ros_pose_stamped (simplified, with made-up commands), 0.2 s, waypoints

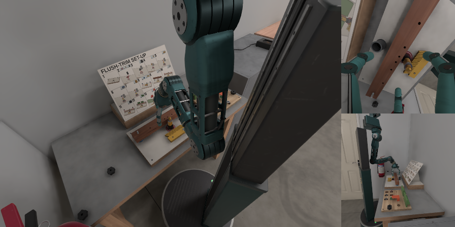R 268 -169 113, 1 -2 -100, -86 52 -2, 125, tips 0 -70 153, 61 35 153, -62 36 153. Base. Camera 17 343 709, 27 -63 -72, -94 -35 -5
pose: {position: {x: 0.2677, y: -0.1692, z: 0.1132}, orientation: {x: -0.492, y: 0.871, z: -0.010, w: 0.002}}
gripper: {position: 0.1247}
thumb: {thumb_x: 0.0000, thumb_y: -0.0696, thumb_z: 0.1528}
index: {index_x: 0.0613, index_y: 0.0354, index_z: 0.1528}
middle: {middle_x: -0.0620, middle_y: 0.0358, middle_z: 0.1531}
base: {forward: 0.0000, left: 0.0000, turn_left: 0.000}

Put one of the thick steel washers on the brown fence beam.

pose: {position: {x: 0.2477, y: -0.1906, z: 0.1335}, orientation: {x: -0.458, y: 0.889, z: -0.010, w: 0.002}}
gripper: {position: 0.1100}
thumb: {thumb_x: 0.0000, thumb_y: -0.0656, thumb_z: 0.1528}
index: {index_x: 0.0523, index_y: 0.0304, index_z: 0.1529}
middle: {middle_x: -0.0529, middle_y: 0.0307, middle_z: 0.1531}
